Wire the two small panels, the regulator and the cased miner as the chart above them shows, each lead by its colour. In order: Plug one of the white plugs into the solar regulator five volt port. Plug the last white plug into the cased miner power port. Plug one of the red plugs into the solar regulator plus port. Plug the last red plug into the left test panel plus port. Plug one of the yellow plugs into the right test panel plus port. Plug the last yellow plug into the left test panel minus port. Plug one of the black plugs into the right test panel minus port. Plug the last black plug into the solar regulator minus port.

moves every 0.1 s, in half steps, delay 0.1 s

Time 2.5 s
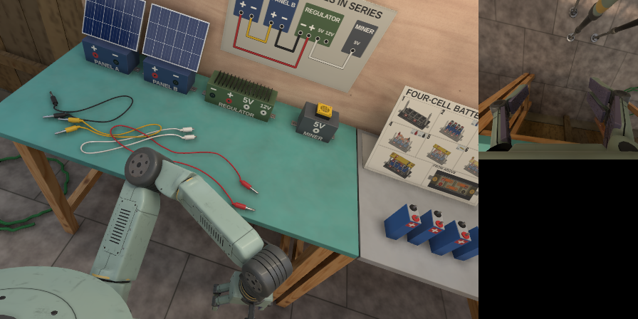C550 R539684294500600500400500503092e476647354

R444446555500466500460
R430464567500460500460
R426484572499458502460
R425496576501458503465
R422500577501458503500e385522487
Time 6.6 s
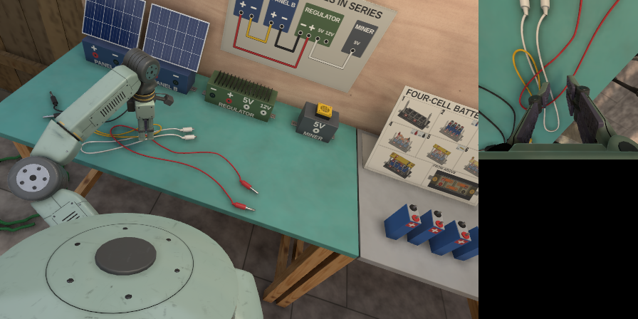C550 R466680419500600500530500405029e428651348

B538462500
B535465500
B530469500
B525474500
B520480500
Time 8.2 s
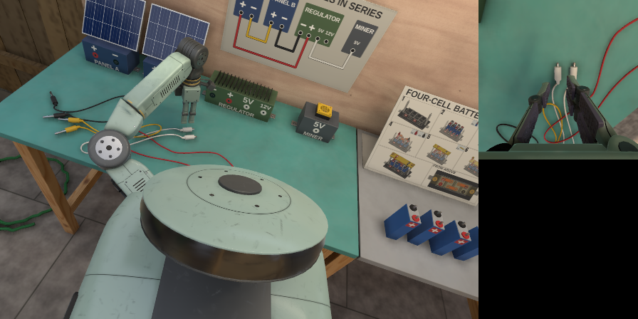C550 R492680441500600500530500405029e451652368

R497532501500498500500
R497546503
R497554501
R498554499
R497538501500498500500
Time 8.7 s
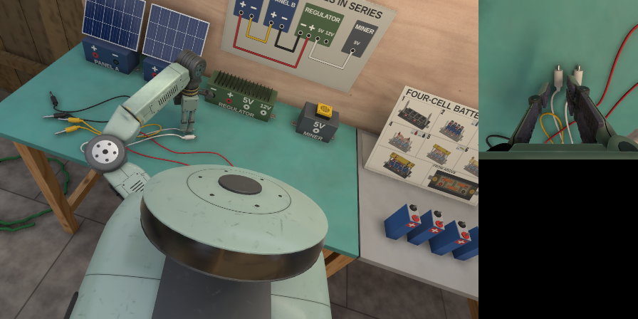C550 R491692441500600500531500405029e448657367

R499524502
R500510500
hold
R500500500
hold
R500500500500500500471
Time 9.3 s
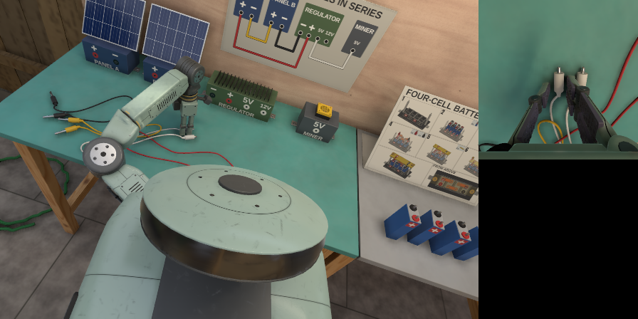C550 R491695441500600500532500405029e447659367

hold
hold
hold
hold
hold
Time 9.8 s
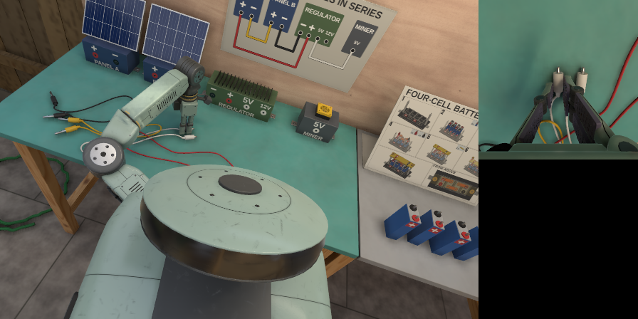C550 R491695441500600500532500405016e447659367

R502498501
R504486501
R507470503500498500500
R521448506500488500500
R536430512500474500500
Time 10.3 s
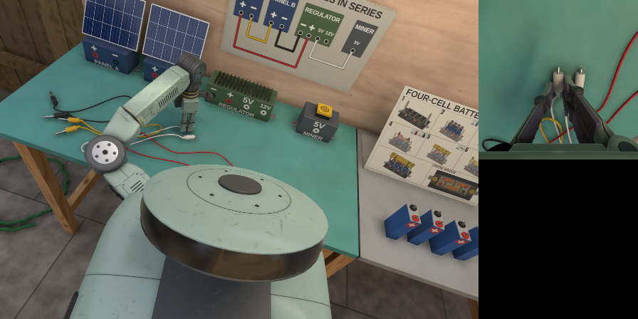C550 R493689442500600500536500407016e449655368

R561430520500462500500
R580446527500456500500
R594468533500452500500
R598488535500452500500
R604498537502452501500
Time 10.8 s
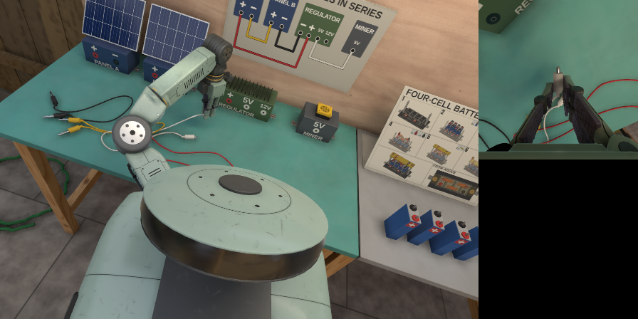C550 R515677450500600499570500428016e466645380

R606502536503452499500
R603508534503452499500
R598516535501452498500
R580536536500458500500
R559550536502466501500
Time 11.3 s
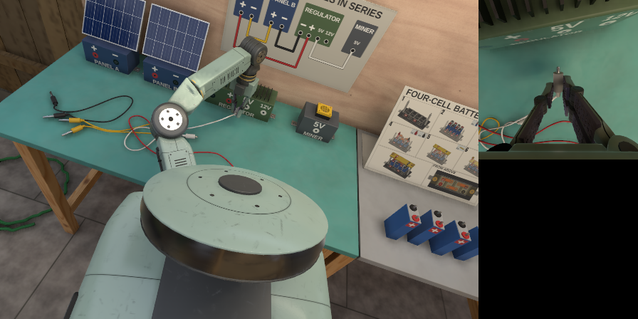C550 R541681459500600499594500465016e486643392

R535540536503478499500
R517520528
R504506517
hold
hold
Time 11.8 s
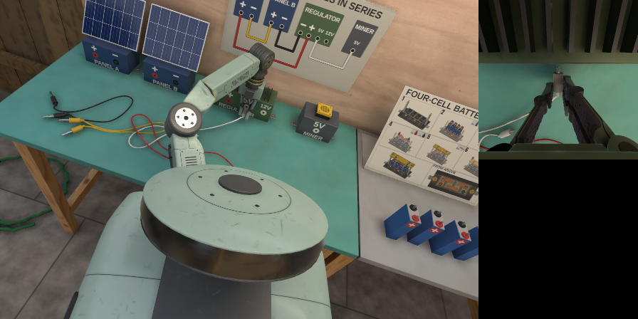C550 R546686465500600500597500474016e492646396

hold
hold
hold
hold
hold
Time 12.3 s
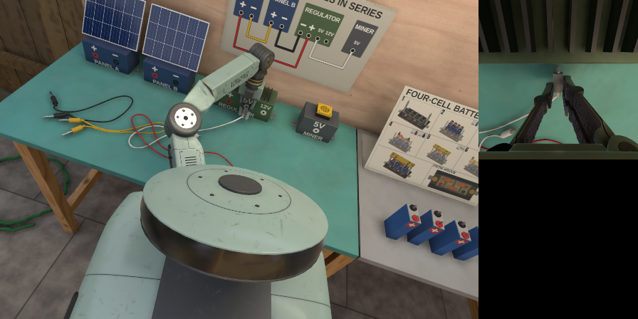C550 R546686465500600500597500474016e492646396

hold
hold
hold
hold
hold
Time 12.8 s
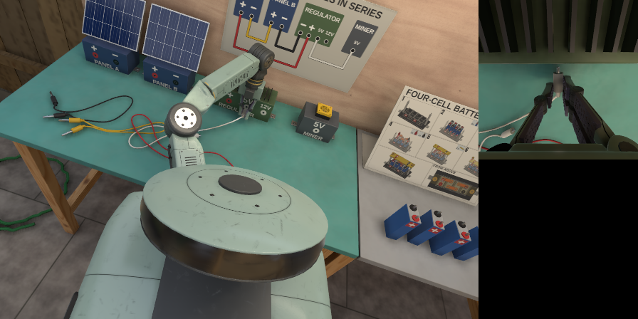C550 R546686465500600500597500474016e492646396

R502500507
R503500514
R505500519
R506500522502500501500
R505498521504498500500
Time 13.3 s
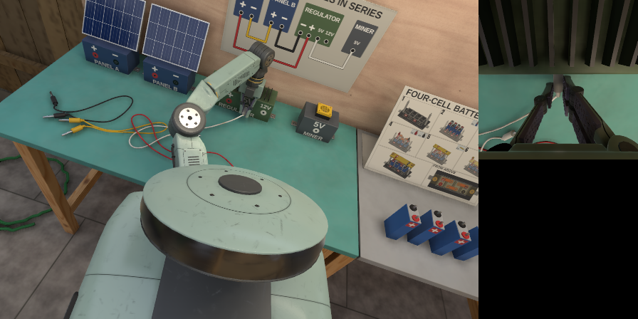C550 R547686469500600500597500474016e496647398

R505498519
R505498519505500498500
R504498517507500498500
R503498514
hold
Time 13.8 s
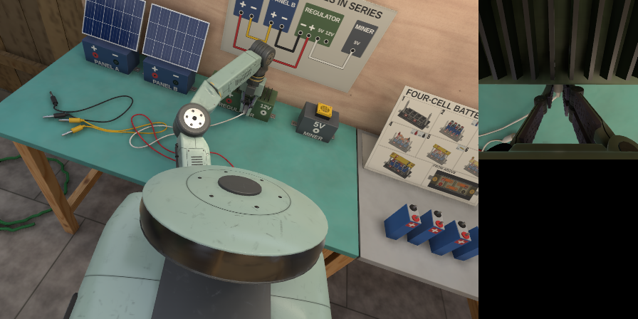C550 R548686471500600500597500474016e498648399

hold
R502500505503500499500
R499500497498500499500
R499500497497500501500
hold
hold
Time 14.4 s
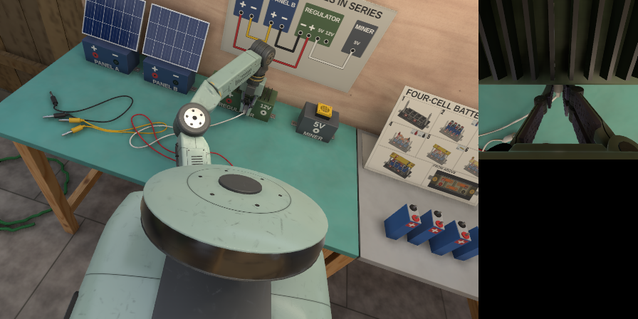C550 R548686471500600500597500474016e498648399

R499500497498500499518
hold
hold
hold
hold
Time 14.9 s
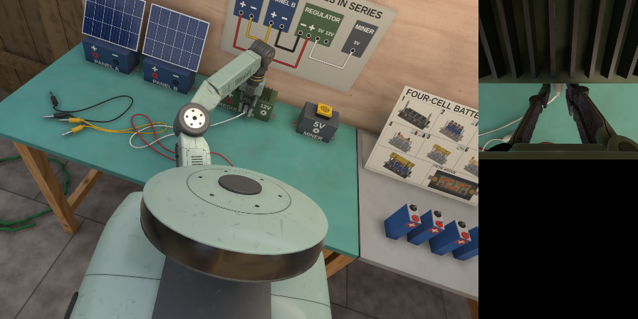C550 R547686470500600499597500474034e498648399

hold
R501498498
R496490494
R490480487500502500500
R474468473500508500500
R456460459500516500500
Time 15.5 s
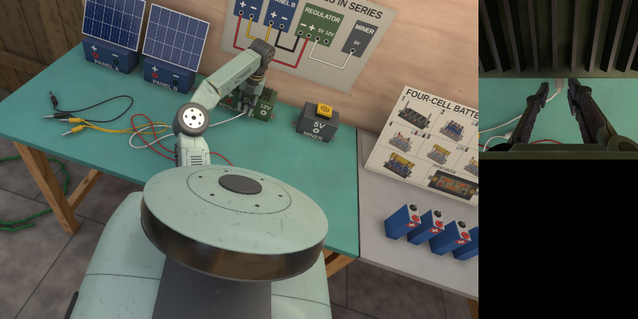C550 R546683468500600499596500473034e495645397

R436462449500532500500
R423472444500546500500
R420488442500552500500
R415496443498554499500
R413500442498554499500
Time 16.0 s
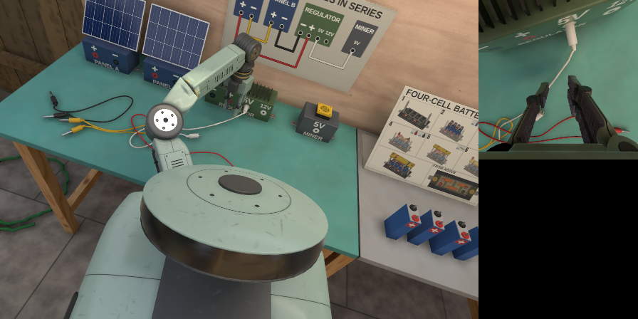C550 R527676454500600500580501440034e473643384

R414502445498554499500
R414510445498554499500
R420520447498552499500
R430536453497546501500
R442546462499540502500
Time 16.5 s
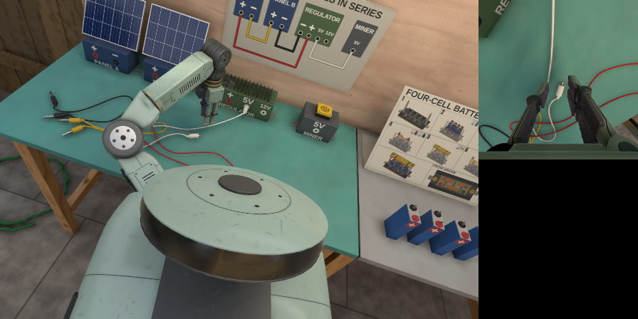C550 R505679439500600500543500409034e453650369

R462542476500526500500
R483530489
R495516496
hold
hold
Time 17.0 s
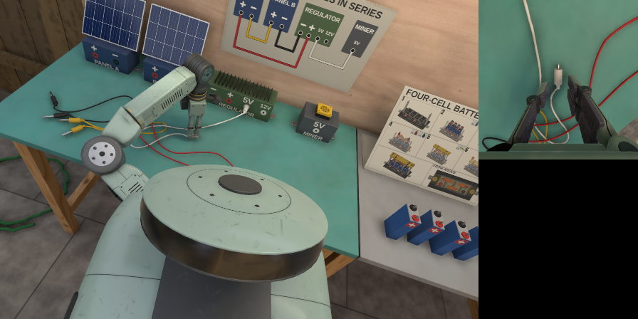C550 R498687434500600501528500404034e447655365

R500506500
R499516502
R497530501
R498538499
R500532500
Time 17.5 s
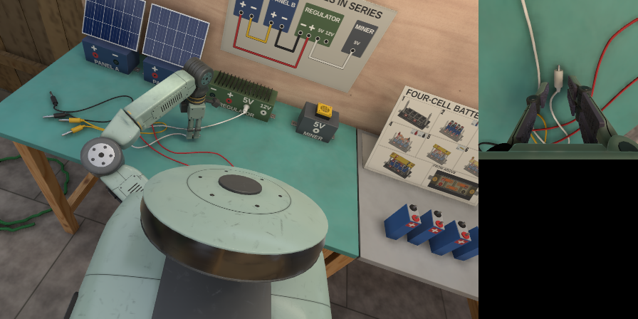C550 R498693434500600500528500404034e446658365

R500522500
hold
R500502500
hold
hold
R500500500498500499466
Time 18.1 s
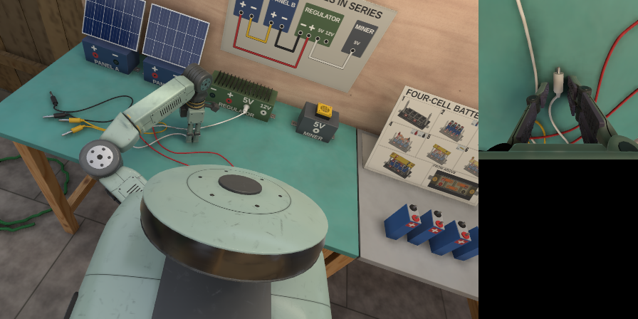C550 R498696434500600500528500404034e446659365

hold
hold
hold
hold
hold
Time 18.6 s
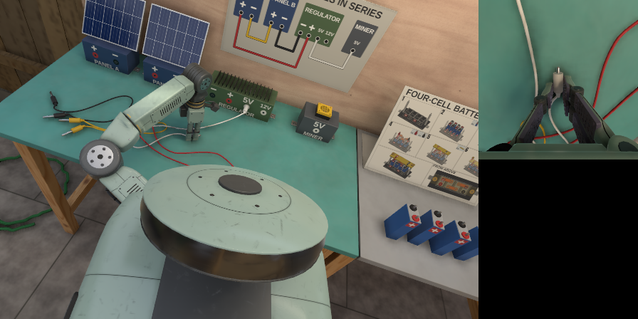C550 R498696434500600500528499404016e446659365

R500498500
R504486500
R509468499
R521444502499492502500
R539426505499484502500
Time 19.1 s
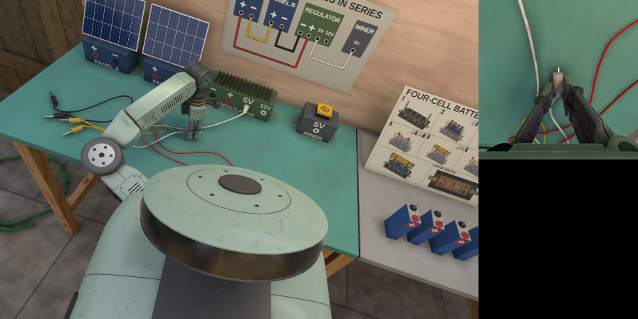C550 R500689435500600499531499405016e448655366

R568428503500480500500
R589444503502476501500
R601468506502474501500
R607488506500474500500
R614498506501474498500
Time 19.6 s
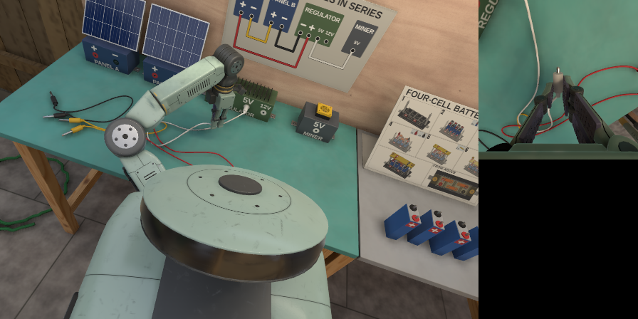C550 R524676436499600499551500414016e463643376

R614500506501474498500e564498556
R612500506501474498500e568504557
R609502507500476500500e572494546
R610500505500476500500e579498546
R613500504501474498500e582510548
